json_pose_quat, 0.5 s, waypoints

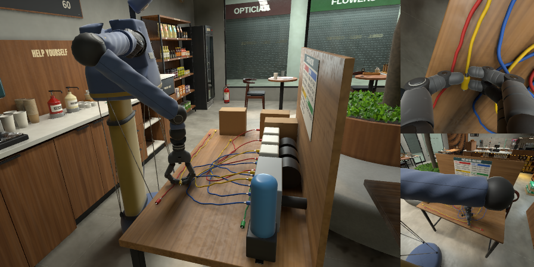R 377 -687 2, -1 -7 -100, 99 15 -2, 7, tips 0 -18 157, 15 10 159, -15 12 160. Base. Camera 543 -1743 637, -5 94 -34, 100 4 -5
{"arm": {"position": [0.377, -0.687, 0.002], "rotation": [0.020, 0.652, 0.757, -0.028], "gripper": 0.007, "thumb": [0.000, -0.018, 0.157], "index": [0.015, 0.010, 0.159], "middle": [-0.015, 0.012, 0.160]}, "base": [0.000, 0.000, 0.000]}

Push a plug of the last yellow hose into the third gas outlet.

{"arm": {"position": [0.376, -0.687, 0.029], "rotation": [0.021, 0.651, 0.758, -0.028], "gripper": 0.000, "thumb": [0.000, -0.009, 0.153], "index": [0.015, 0.003, 0.155], "middle": [-0.015, 0.004, 0.155]}, "base": [0.000, 0.000, 0.001]}
